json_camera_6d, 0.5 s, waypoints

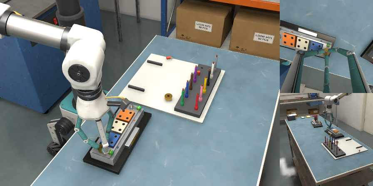R -108 149 854, 5 74 67, -59 57 -57, 14, tips 0 -13 198, 13 6 198, -11 8 199. Base. Camera 754, -5 -74 -67
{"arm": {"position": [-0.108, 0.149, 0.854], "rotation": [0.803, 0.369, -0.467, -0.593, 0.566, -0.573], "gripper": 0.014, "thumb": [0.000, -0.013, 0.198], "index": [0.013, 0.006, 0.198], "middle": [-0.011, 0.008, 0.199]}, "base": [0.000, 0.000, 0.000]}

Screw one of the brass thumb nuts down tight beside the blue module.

{"arm": {"position": [-0.108, 0.150, 0.857], "rotation": [0.173, 0.660, -0.731, -0.983, 0.156, -0.092], "gripper": 0.000, "thumb": [0.000, -0.006, 0.196], "index": [0.001, 0.001, 0.194], "middle": [0.000, 0.000, 0.195]}, "base": [0.000, 0.000, 0.000]}
